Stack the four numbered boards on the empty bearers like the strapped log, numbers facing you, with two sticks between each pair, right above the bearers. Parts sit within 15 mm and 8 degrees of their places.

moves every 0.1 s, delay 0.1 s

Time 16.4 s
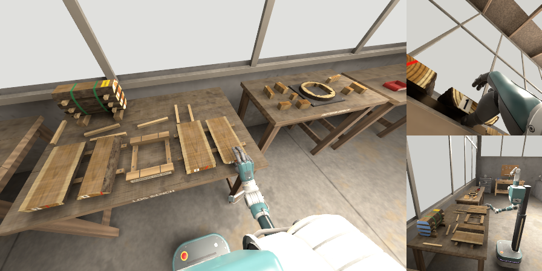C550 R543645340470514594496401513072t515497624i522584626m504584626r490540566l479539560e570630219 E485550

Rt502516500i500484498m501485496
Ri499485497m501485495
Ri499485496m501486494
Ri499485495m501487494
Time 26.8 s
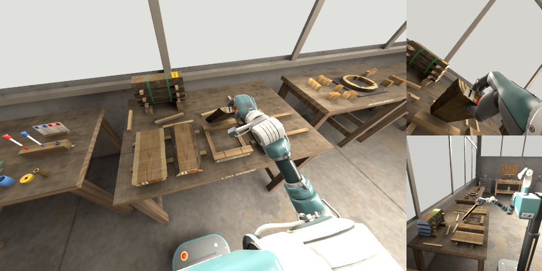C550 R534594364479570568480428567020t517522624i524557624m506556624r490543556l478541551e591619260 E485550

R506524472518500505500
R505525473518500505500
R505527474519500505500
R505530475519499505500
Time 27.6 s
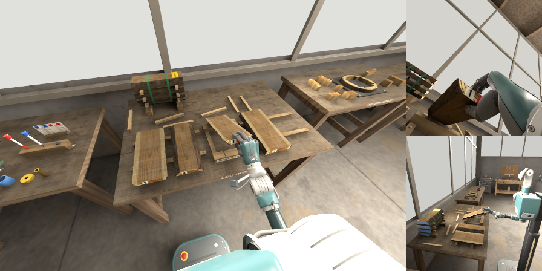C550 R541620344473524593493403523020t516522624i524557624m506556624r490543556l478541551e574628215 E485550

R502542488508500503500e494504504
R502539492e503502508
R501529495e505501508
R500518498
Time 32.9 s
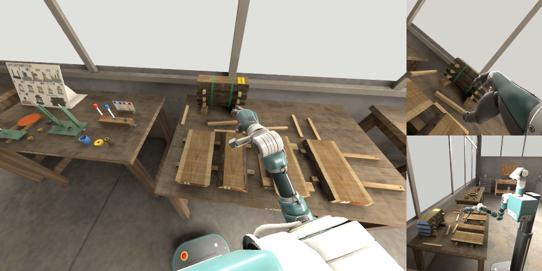C550 R540609360487580559484439578066t515506624i524587626m506587625r490540566l478539559e583627249 E485550

hold
hold
R499502503499500500500t500505500i500495500m500494500
R498506509497501499500t500511500i500490500m500489500
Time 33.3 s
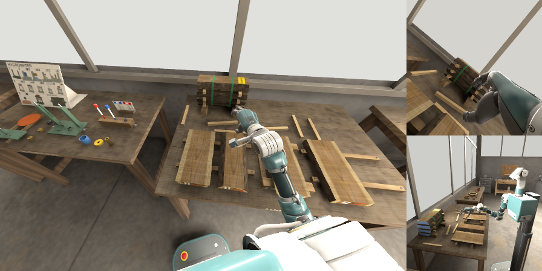C550 R540609360487580559484440578065t515507624i524587626m506587625r490540566l478539559e583627249 E485550

R496513518493501499500t500511500i500489500m500488500
R495518526490501499500t500510500i500494500m500495500
R495524534488502498500t500503500i500494500m500495500
R494528540486503497500t500503500
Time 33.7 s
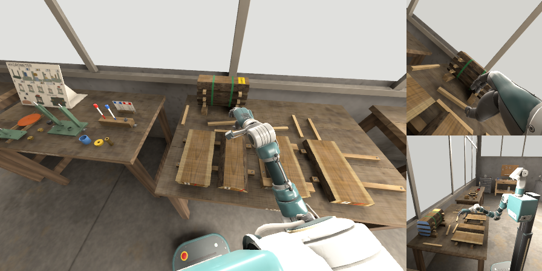C550 R539616370489586549484450585041t515519625i524576626m506575625r490540566l478539559e581626258 E485550

R493530543484503497500
R493530543484503497500t501511498i500495499m500495499r500500498l500500499
R493530543485503497500t500502500i500499500m500499500r500500501l501500500
R494530542485503497500t500499500i500501500m500501500r500500501
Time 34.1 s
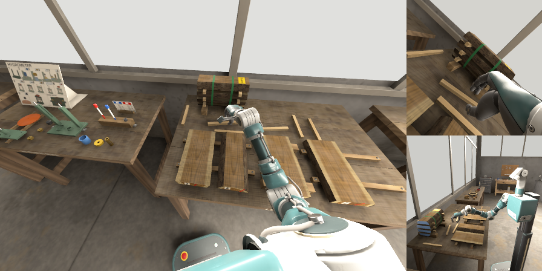C550 R536630388495596527486472595029t515525624i524570625m506570625r490540565l478539559e573622278 E485550

R494530539486502498500l500500501
R495528534488502498500t500498500
R496523525492502498500
R498518517495501499500
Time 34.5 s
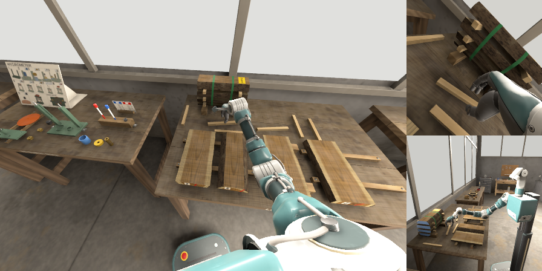C550 R533643403499600507488493599035t515522624i524572625m506572625r490540566l478539560e562613295 E485550

R499512508
R499507502499500500500
hold
hold
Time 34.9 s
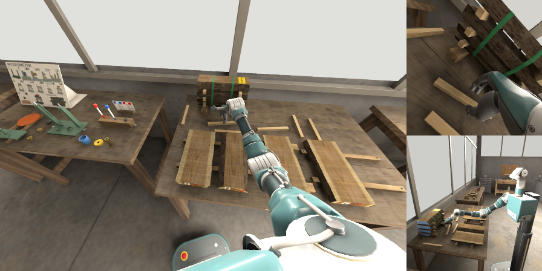C550 R533648406499600503489497599035t515522624i524572625m506572625r490540566l478539560e557609301 E485550

hold
R497509498501501499500t500505500i500494500m500495500
R496518498501502499500t500511500i500489500m500489500
R496519498500501500500t500511500i500488500m500488500
R499513499t500510500i500494500
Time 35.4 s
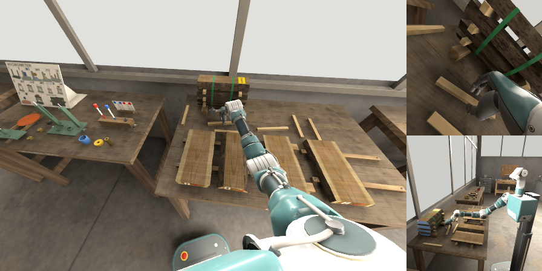C550 R532652406500600504490496599024t515527624i524566626m506567625r490540566l478539560e556610300 E485550

R500508499t500498500i500496500m500498500
R500505499t501505498i499496499m500498499r500500499l501500499
Rt501512495i499493497m500494497r500500497l501500497
R499504498t502519493i498492496m500492496
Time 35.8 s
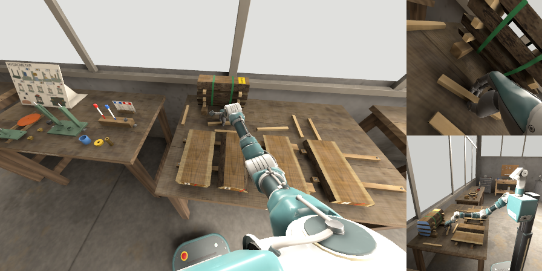C550 R532656407500600504490496599015t515530624i524560626m506561626r490540566l479539559e555610300 E485550

Rt502518494r500500497l500500497
R500502498i499492497r500500497
R501497497t502517495r500500497l501500498
R504492495r500500497l501501498
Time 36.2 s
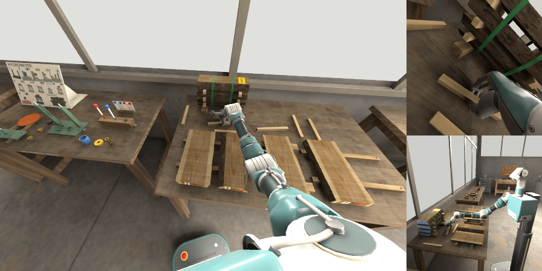C550 R532656407500600504490496599013t515532623i523560625m506560625r490540562l479539556e555610301 E485550

R512483490500501500500
R520477483500502500500r500501497l500500498
R528475477500503500500
R534475473500503500500l500501498
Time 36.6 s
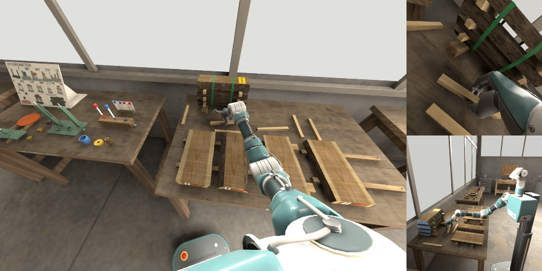C550 R537650403500600503492497600013t515532624i524560625m507560625r491541559l479540553e561612297 E485550

R538477470500503500500r499501498
R539479468500504500500
R541482468500504500500
R542485468499503500500r500502499l500501499
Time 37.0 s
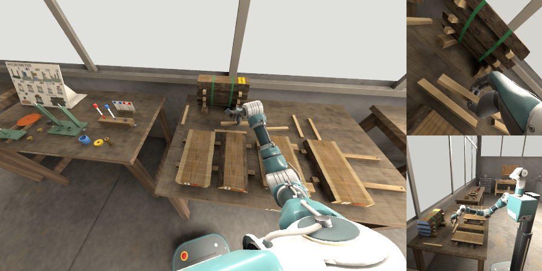C550 R554640391500600504497496600013t515532624i524560625m507560625r490542556l479541551e574615287 E485550

R542487468499503500500
R542489467500503500500
R542491467500504500500
R543493467499504500500
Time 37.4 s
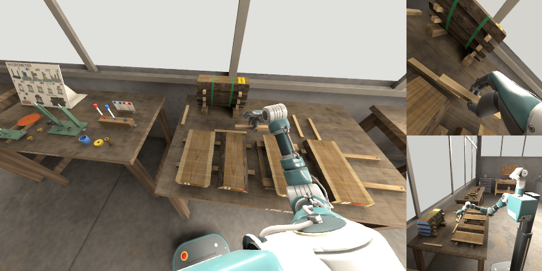C550 R573635378500600504502496600013t515532624i524560625m507560625r490543555l478542551e588615275 E485550

R543496467499503500500
R541499468500503500500
R535502472500503500500
R529505477
